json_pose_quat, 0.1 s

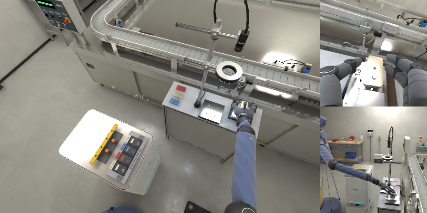R 1023 -912 78, 82 -29 -49, -23 -96 18, 60, tips 0 -42 176, 15 40 178, -15 40 178. Base. Camera 362 -465 1111, 49 12 -86, 13 -99 -7
{"arm": {"position": [1.023, -0.912, 0.078], "rotation": [0.135, 0.862, -0.055, 0.486], "gripper": 0.060, "thumb": [0.000, -0.042, 0.176], "index": [0.015, 0.040, 0.178], "middle": [-0.015, 0.040, 0.178]}, "base": [0.000, 0.000, 0.000]}

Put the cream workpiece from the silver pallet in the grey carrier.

{"arm": {"position": [1.023, -0.912, 0.079], "rotation": [0.134, 0.862, -0.055, 0.487], "gripper": 0.056, "thumb": [0.000, -0.038, 0.176], "index": [0.015, 0.036, 0.178], "middle": [-0.015, 0.036, 0.178]}}
